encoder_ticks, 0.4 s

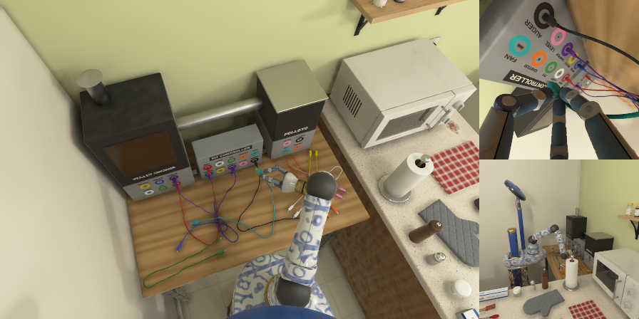R joints 35 55 -8 109 -87 -85 -86, 546 -106 129, 68 71 -18, -73 65 -23, 9, tips 0 -18 147, 9 5 153, -9 5 152. Torso joints 587. Base. Camera 9 180 1335, 47 -15 -87, -32 -95 -1
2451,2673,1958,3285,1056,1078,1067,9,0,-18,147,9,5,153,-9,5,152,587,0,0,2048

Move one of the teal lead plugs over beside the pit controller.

2478,2749,2021,3234,1136,1039,1169,0,0,-17,147,0,3,149,1,3,148,587,0,0,2048
